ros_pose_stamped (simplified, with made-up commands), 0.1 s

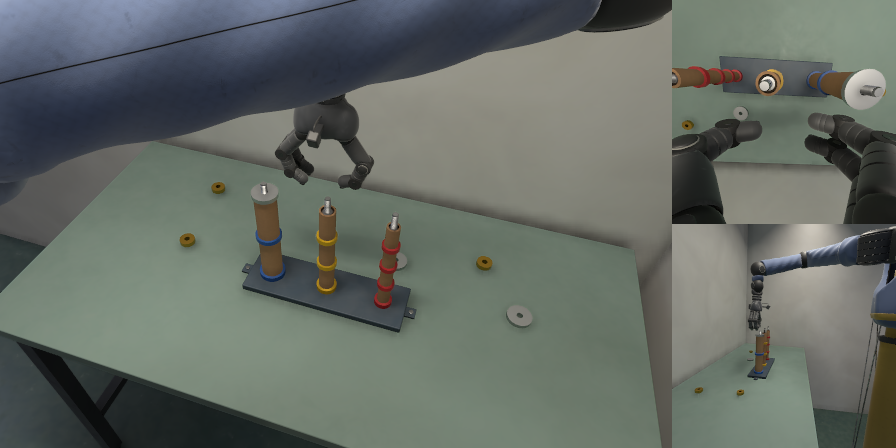R 195 -831 263, 1 1 -100, 87 49 1, 52, tips 0 -37 161, 15 37 164, -15 37 164. Base. Camera -331 -358 859, 51 -49 -71, -68 -74 2
pose: {position: {x: 0.1955, y: -0.8308, z: 0.2632}, orientation: {x: 0.507, y: 0.862, z: 0.007, w: 0.001}}
gripper: {position: 0.0521}
thumb: {thumb_x: 0.0000, thumb_y: -0.0374, thumb_z: 0.1608}
index: {index_x: 0.0152, index_y: 0.0373, index_z: 0.1635}
middle: {middle_x: -0.0152, middle_y: 0.0371, middle_z: 0.1640}
base: {forward: 0.0000, left: 0.0000, turn_left: 0.000}

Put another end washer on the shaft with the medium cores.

pose: {position: {x: 0.1705, y: -0.8682, z: 0.2307}, orientation: {x: 0.507, y: 0.862, z: 0.004, w: 0.004}}
gripper: {position: 0.0527}
thumb: {thumb_x: 0.0000, thumb_y: -0.0372, thumb_z: 0.1601}
index: {index_x: 0.0152, index_y: 0.0370, index_z: 0.1630}
middle: {middle_x: -0.0152, middle_y: 0.0372, middle_z: 0.1641}
base: {forward: 0.0001, left: 0.0000, turn_left: 0.000}
